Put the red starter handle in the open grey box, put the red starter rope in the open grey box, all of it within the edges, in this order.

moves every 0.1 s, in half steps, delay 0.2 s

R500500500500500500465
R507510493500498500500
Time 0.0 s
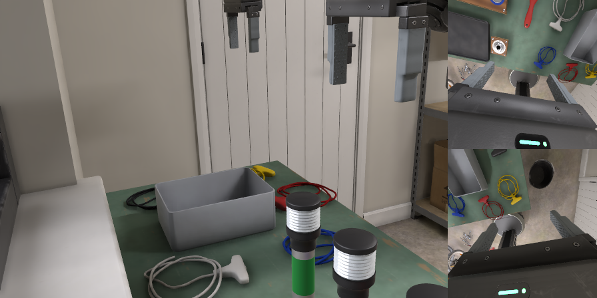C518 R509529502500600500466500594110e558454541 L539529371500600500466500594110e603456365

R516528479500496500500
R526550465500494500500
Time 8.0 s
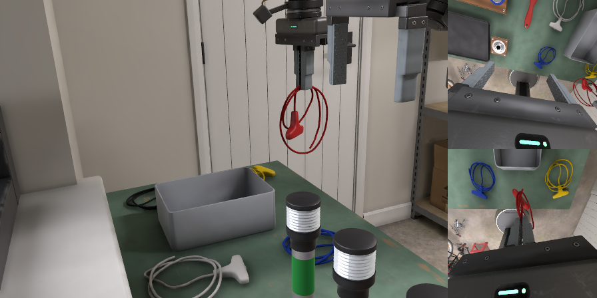C518 R535544454500600500445500583004e550460513 L539529371500600500466500594110e603456365

hold
hold
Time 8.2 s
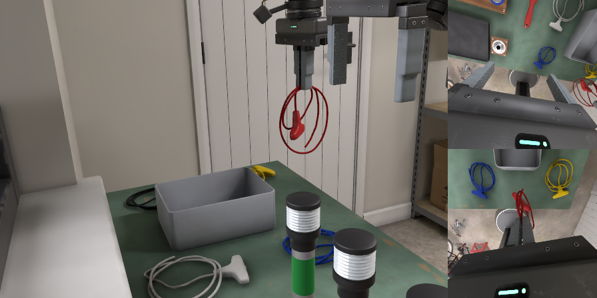C518 R535544454500600500445500583004e550460513 L539529371500600500466500594110e603456365

hold
hold
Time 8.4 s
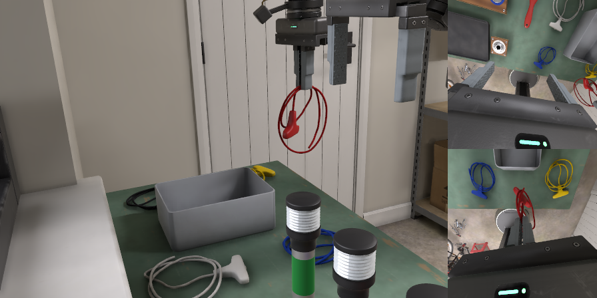C518 R535544454500600500445500583004e550460513 L539529371500600500466500594110e603456365

hold
hold
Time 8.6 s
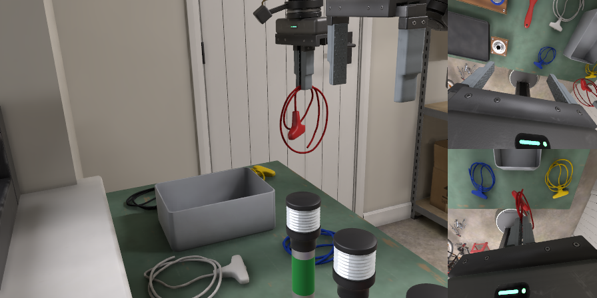C518 R535544454500600500445500583004e550460513 L539529371500600500466500594110e603456365

hold
hold
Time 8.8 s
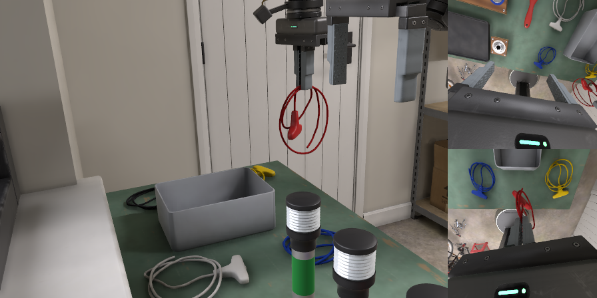C518 R535544454500600500445500583004e550460513 L539529371500600500466500594110e603456365

hold
hold
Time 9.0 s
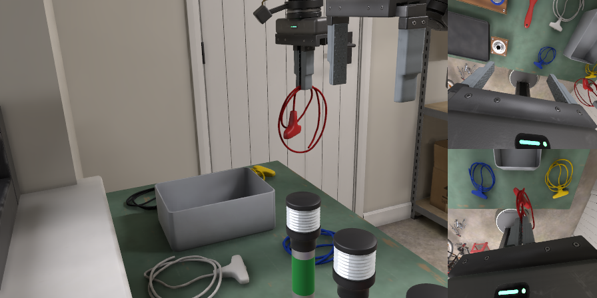C518 R535544454500600500445500583004e550460513 L539529371500600500466500594110e603456365

hold
hold
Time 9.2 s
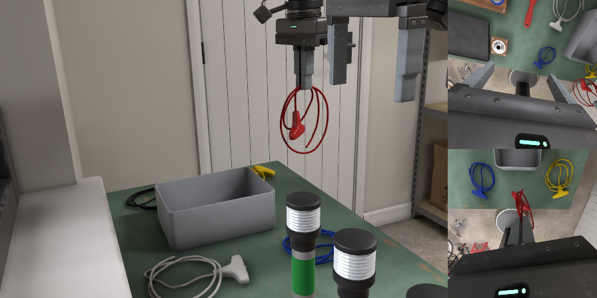C518 R535544454500600500445500583004e550460513 L539529371500600500466500594110e603456365

hold
hold
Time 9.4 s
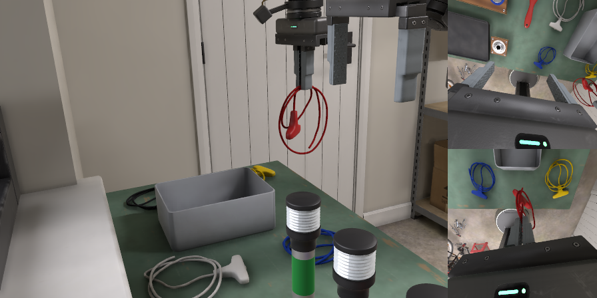C518 R535544454500600500445500583004e550460513 L539529371500600500466500594110e603456365

hold
hold
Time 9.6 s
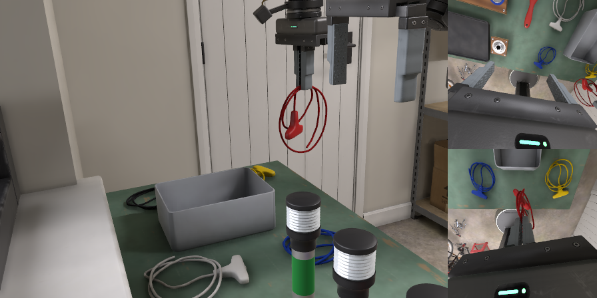C518 R535544454500600500445500583004e550460513 L539529371500600500466500594110e603456365

hold
hold
